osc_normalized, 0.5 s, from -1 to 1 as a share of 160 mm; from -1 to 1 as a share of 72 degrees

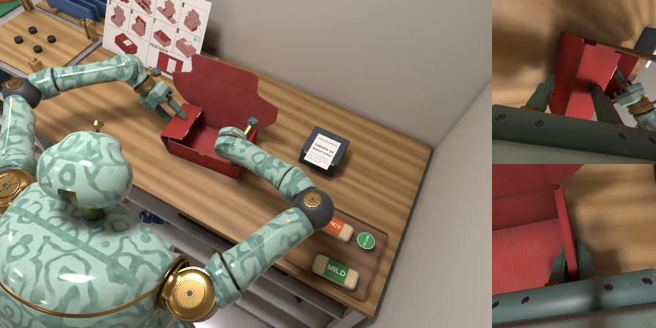R 619 -126 847, 52 -2 -85, 8 -99 8, 13. L 601 124 897, 7 -67 -74, 9 -73 68, 58. Base. Camera -15 -395 1821, 51 22 -83, 46 -89 5

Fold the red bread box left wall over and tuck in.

[0.000, 0.000, 0.000, 0.000, 0.000, 0.000, 0.82, 0.025, -0.179, -0.038, 0.037, 0.003, 0.007, 0.00, 0.000, 0.000, 0.000]
